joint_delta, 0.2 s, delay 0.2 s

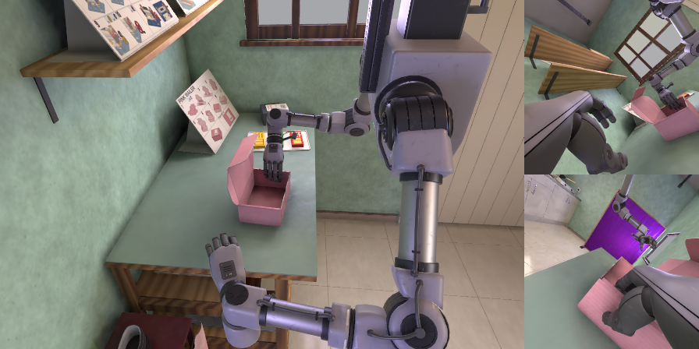R joints 0 28 96 80 -96 -87, 360 -277 846, -3 24 -97, -10 96 25, 7, tips 15 38 124, 22 62 125, 5 59 126, -12 58 121, -30 58 109. L joints -8 43 99 133 -59 -91, 419 242 972, 33 -72 -61, -25 56 -79, 51, tips 15 -14 125, 24 -80 125, 5 -80 125, -14 -81 122, -35 -81 109. Torso joints 532. Base. Camera 214 819 1653, 15 -80 -58, -99 -16 -4

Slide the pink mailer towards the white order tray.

R553581364567475401493t501513495i500495499m500492496r500499499l500500500 L500500500500500500499t500500500i500500500r500500500l500500500 B500500500
